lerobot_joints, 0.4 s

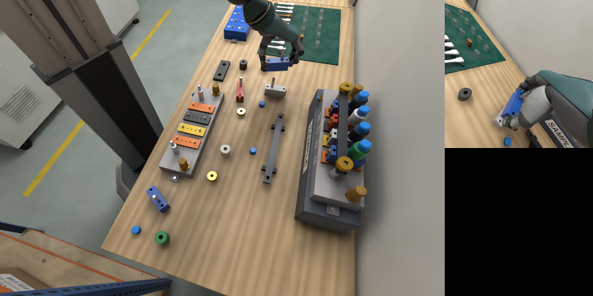R joints -44 66 108 -32 1, 420 369 114, 0 2 -100, 73 68 1, 62, tips 15 8 124, 21 85 126, 4 85 125. Torso joints 884. Base. Camera 679 -115 524, -37 34 -86, 73 68 -5
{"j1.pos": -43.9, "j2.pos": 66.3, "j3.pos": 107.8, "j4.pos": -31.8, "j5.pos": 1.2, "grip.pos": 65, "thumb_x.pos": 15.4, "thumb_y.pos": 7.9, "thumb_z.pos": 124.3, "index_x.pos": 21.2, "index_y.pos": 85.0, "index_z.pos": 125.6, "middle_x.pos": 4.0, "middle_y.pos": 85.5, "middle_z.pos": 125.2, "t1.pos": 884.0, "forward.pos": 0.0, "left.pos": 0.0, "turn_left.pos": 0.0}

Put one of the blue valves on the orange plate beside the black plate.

{"j1.pos": -38.5, "j2.pos": 63.3, "j3.pos": 125.1, "j4.pos": -45.9, "j5.pos": 0.7, "grip.pos": 49, "thumb_x.pos": 16.1, "thumb_y.pos": 21.1, "thumb_z.pos": 123.5, "index_x.pos": 21.1, "index_y.pos": 76.6, "index_z.pos": 125.5, "middle_x.pos": 4.0, "middle_y.pos": 80.0, "middle_z.pos": 124.5, "t1.pos": 884.0, "forward.pos": 0.0, "left.pos": 0.0, "turn_left.pos": 0.0}
